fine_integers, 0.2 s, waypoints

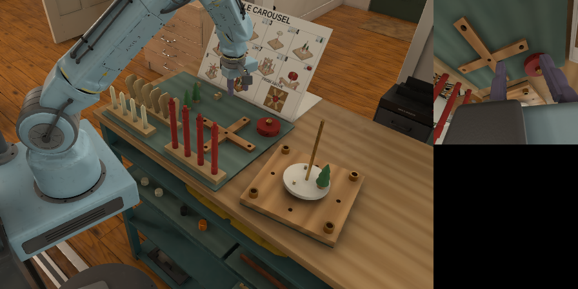R 562 10 118, -1 -2 -100, 100 -3 -1, 44. Base. Camera -30 -710 710, 45 61 -65, 81 -59 1
56207,1010,11840,22438,21848,-300,4401,0,0,0

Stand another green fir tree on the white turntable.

55016,6030,11539,22303,21524,-765,4401,0,0,1
